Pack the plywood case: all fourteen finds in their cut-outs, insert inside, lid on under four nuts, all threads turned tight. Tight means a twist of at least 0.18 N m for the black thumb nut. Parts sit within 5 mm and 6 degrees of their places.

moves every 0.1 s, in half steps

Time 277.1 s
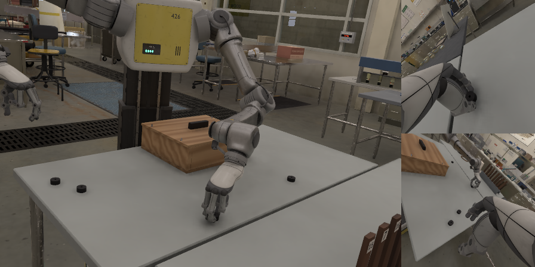C518 R377576512500600500597500475069t512508634i526593636m507594636r489544571e321474576 L524625478499600498547502588024t515473634i526433636m507430636r489457571e561567585

Lt501488498i499502499m500506498r500500497
Lt501487498
Lt501489498i499504499r500500497
L501498503t501488497i499506498m500506498r500500497
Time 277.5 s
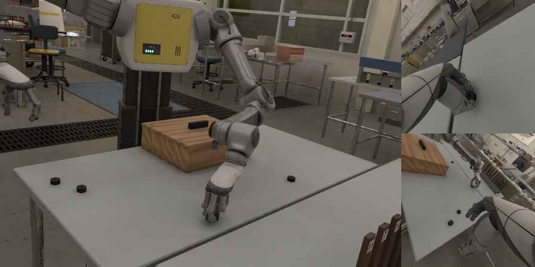C518 R377576512500600500597500475069t512508634i526593636m507594636r489544571e321474576 L524625478499600498547502588021t515469634i525432635m507432635r489457568e561567585

Lt501487496i499508497m500507497r500500497
Lt501487496r500500497
Lt501487496i499507498r500499497
R506500502500498500500t501503500i500497500m500496500 L501494503t501486497r500499497
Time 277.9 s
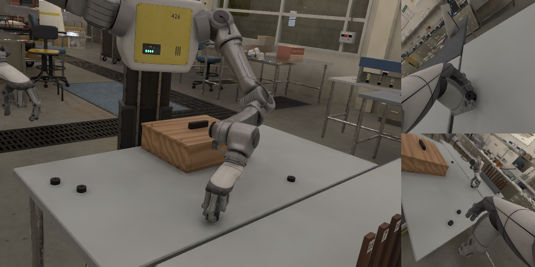C518 R377576512500600500597500475069t512508634i526593636m507593636r489544571e321474576 L524625478499600498547502588020t515469634i526433635m507433635r489456564e561567585

R511506500500494500500t501507500i500494500m500493500 L501486503t501486497r500499497
R522516498500486500500t502510500i500491499m500490499 L501472503t501486496
R536528496500476500500t502511501i500490500 L502456501t501486496r500499498
R552542492500464500500t501504500i500495500m500495500 L503438503t501486496
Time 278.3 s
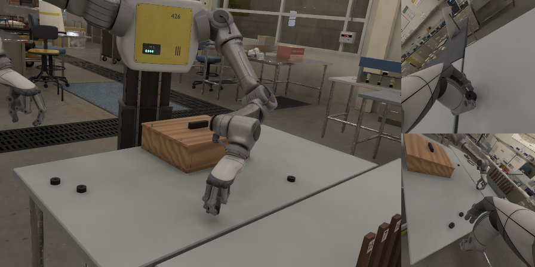C518 R383581511500600500599500488047t513519634i526583635m507583635r489544571e323475569 L524618478499600498547503588020t515469634i526433635m507432635r489455561e563565585

R566556488498454499500t500503500i500495500m500496500e536538398 L507420505t501487496r500499499
R578566486499446497500i500499500m500499500 L512410513500496500500t501486496r500499499
R584572486501442498500t500507499i500496499m500498499r500500498 L520400520500494500500t501483495i499508497m499508497
R587570483500440500500t500501500i500499500m500499500r500499500 L531400531500490500500t501481494i498509497m499509496
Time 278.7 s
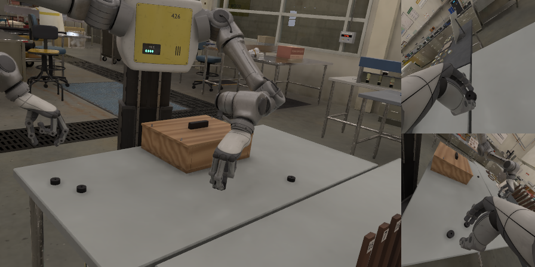C518 R399596507501600501596499528040t514523634i526579635m507581635r489544570e332485546 L527599481499600497544503590020t515469634i526433635m507433635r489454560e569561586

R587572483498440499500t500503500i500498500m500498500 L542404541502488501500t501480494i498510497m499510496
R585570482498442499500t500508499i499496500m500495500r500500498 L553416552502484501500t501480494e555474529
R581566483500446500500t500499500i500501500m500500501r500501500 L562426557502482501500t501481494e556478538
R573560486500450500500 L568438564502480501500t501481494m500509497
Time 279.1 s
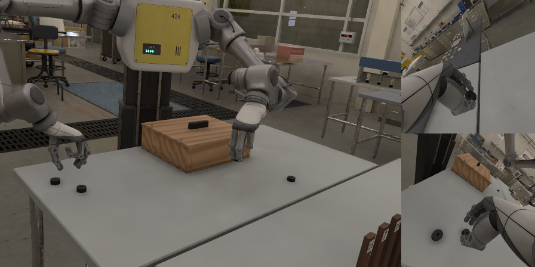C518 R417611503502600502576498564036t515526634i525578635m507578635r489544570e351499525 L538582491500600497533503594019t515469634i525433635m506433635r489454560e581557592

R559548490500460500500m500502500r500500502 L572452569502478501500t501481494
R543534494498470499500 L576466573502476501500t501481494
R527522497498480499500 L579480576503476499500t501481494
R513510499500490500500 L580490577504476500500t501481494
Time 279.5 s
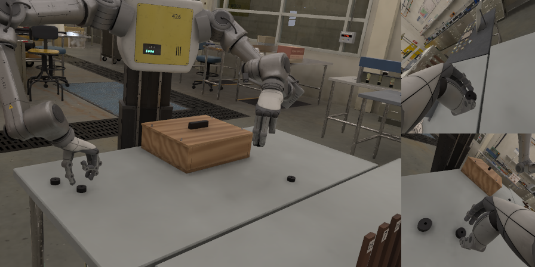C518 R425618501502600502562497578041t514522634i526580635m507579635r489543572e364508517 L554576506500600497517503599019t515469634i526433635m506433635r489454560e591556606

R506502502 L583496575504476501500t500481494
R501500503 L583500575502476501500t500481494
L580502577503476499500t500481494
L579500576503476499500t500481494
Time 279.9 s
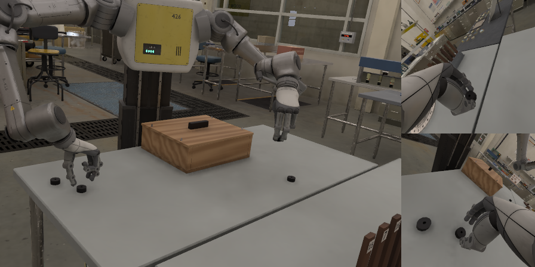C518 R425618501502600502562497579041t514522634i526580635m507579635r489543572e365509516 L571576521500600498499502600019t515469634i526433635m506433635r489454560e598555624

L581500575502474501500t500481494
L579500574502474501500t500481494
L579500574503476499500t500481494
L576500571503478499500t500481494
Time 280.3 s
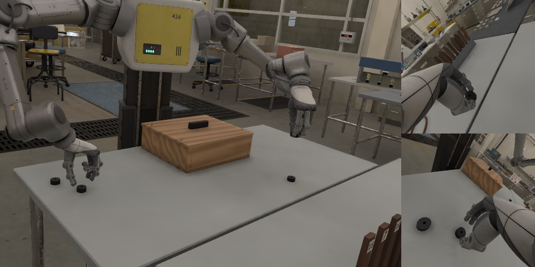C518 R425618501502600502562497579041t514522634i526580635m507579635r489543572e365509516 L588576537500600499481501598019t515469634i526433635m506433635r489454560e602552643

L571500567502478501500t500481494
L561500559500480500500t500481494
L550498548501484498500t499484496i499508498m500508497
L536498535503488499500t499482495i499509497m500509496
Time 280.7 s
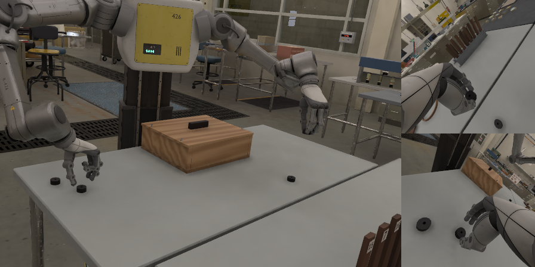C518 R425618501502600502562497579041t514522634i526580635m507579635r489543572e365509516 L600576548500600499468501595020t515469634i526433635m506433635r489454560e604549657

L523498524503492499500t499488497i499507498m500507497
L512498513t499487496
Lt499487496
Lt499487496
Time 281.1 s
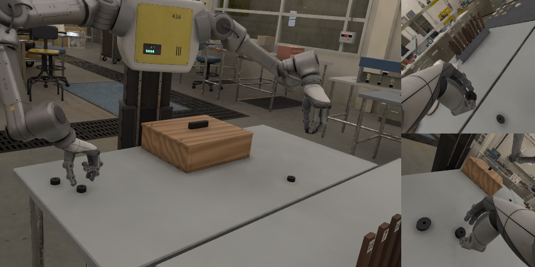C518 R425618501502600502562497579041t514522634i526580635m507579635r489543572e365509516 L603576550500600500466500594020t515469634i526433635m506433635r489454560e604547660

L499498502t499486496
Lt499486496
Lt499486497m500506498
Lt499487497
R497500501 Lt499487496
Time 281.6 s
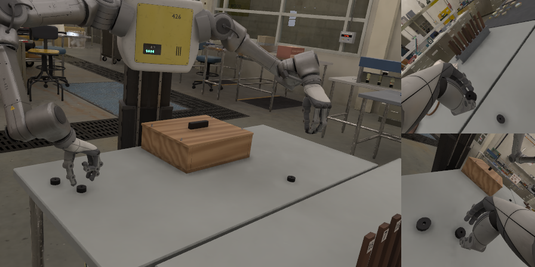C518 R425618501502600502562497579041t514522634i526580635m507579635r489543572e365509516 L603576550500600500466500594020t515469634i526433635m506433635r489454560e604547660

R496500500 L497498501t498486496
Lt498487496
Lt498487496
Lt498487496
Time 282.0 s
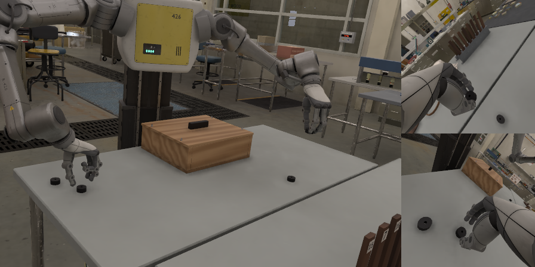C518 R425618501502600502562497579041t514522634i526580635m507579635r489543572e365509516 L602576550500600500466500594020t515469634i526433635m506433635r489454560e604547659

Lt498487496
R501504503498500499500e508498496 Lt498487497
R501510503 Lt498487497
R501520503 Lt498487497
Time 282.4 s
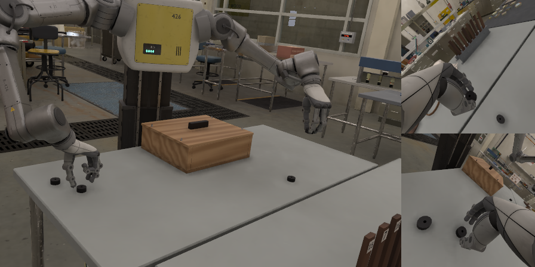C518 R425620501502600502562498579041t514522634i526580635m507579635r489543572e366509516 L602576550500600500466500594020t515470634i526433635m506433635r489454560e604547659

R499528502 Lt498486496
R499524502 Lt498486496
R499514502 Lt498487496
R499506502 Lt498487496
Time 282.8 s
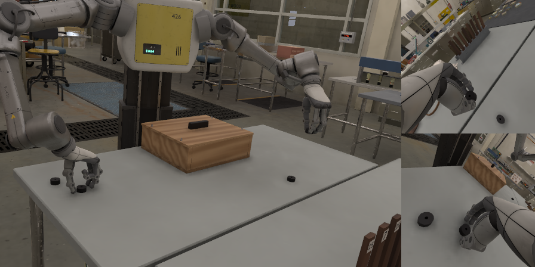C518 R425625501502600502562497579041t514522634i526580635m507579635r489543572e367513516 L602576550500600500466500594020t515469634i526433635m506433635r489454560e604547659

Lt498487496
Lt498487497
Rt500502500i500499500m500499500 Lt498487497
Rt501505500i500496500m500495500 Lt498487497
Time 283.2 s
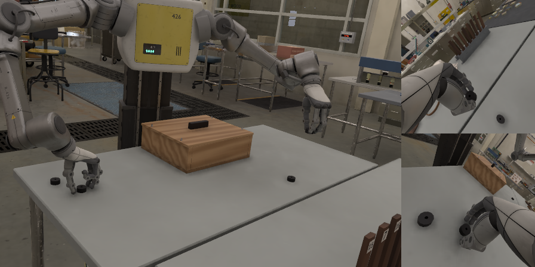C518 R425625501502600502562498579040t514523634i526579635m507579635r489543572e368513516 L602576550500600500466500594020t515470634i526433635m506433635r489454560e604547659

Lt498487496
Rt501504500i500496500m500495500 Lt498487496
Rt501504500i500496500m500495500 Lt498487496
Ri500496500m500495500 Lt498487497
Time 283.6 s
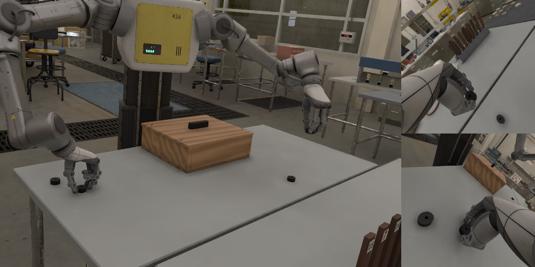C518 R425625501502600502562498579028t515528634i526574635m507572635r489543572e367513516 L602576550500600500466500594020t515469634i526433635m506433635r489454560e604547659

Rt500503500i500496500m500495500 Lt498487497
Rt501503500i500496500m500495500 Lt498487497
Rt500499500i500496500m499500500 Lt498487496
Ri500496500m500501500 Lt498487496
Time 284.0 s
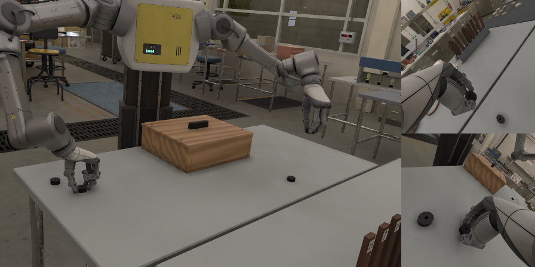C518 R425625501502600502562498579024t515529634i526569635m507569635r489543572e367513516 L602576550500600500466500594020t515470634i526433635m506433635r489454560e604547659

Ri500495500 Lt498487496
Rt500504499i500499499m500498499 Lt498487497
Rt501512498i499497499m500495498r500500497 Lt498487497
Rt501512498 Lt498487497
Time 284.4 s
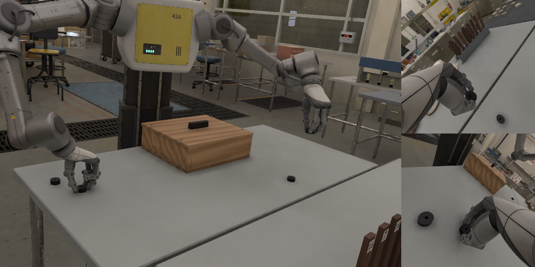C518 R425625501502600502562498579022t515530634i526569635m507569635r489544570e367513516 L602576550500600500466500594020t515470634i526433635m506433635r489454560e604547659

Rt501511498i499496499m500495499r500500497 Lt498487496
Rt501511497i499494498m499494498r500500497 Lt498487496
Rt501513496i499492497m499493497r500500497 Lt498487496
Rt501513496i499493498r500500497 Lt497487497
